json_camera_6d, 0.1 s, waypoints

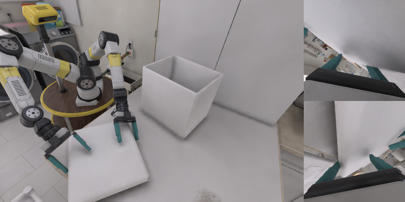R -331 258 661, 67 73 13, 67 -67 33, 110. L -120 195 765, 25 89 -38, 76 7 65, 90. Camera 710, 8 -78 -62
{"right": {"position": [-0.331, 0.258, 0.661], "rotation": [-0.322, 0.134, 0.937, 0.669, -0.669, 0.325], "gripper": 0.110}, "left": {"position": [-0.120, 0.195, 0.765], "rotation": [-0.605, 0.454, 0.654, 0.755, 0.068, 0.652], "gripper": 0.090}}

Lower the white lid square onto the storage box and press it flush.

{"right": {"position": [-0.317, 0.237, 0.654], "rotation": [-0.334, 0.130, 0.934, 0.628, -0.708, 0.323], "gripper": 0.110}, "left": {"position": [-0.134, 0.181, 0.743], "rotation": [-0.620, 0.448, 0.644, 0.753, 0.109, 0.649], "gripper": 0.085}}
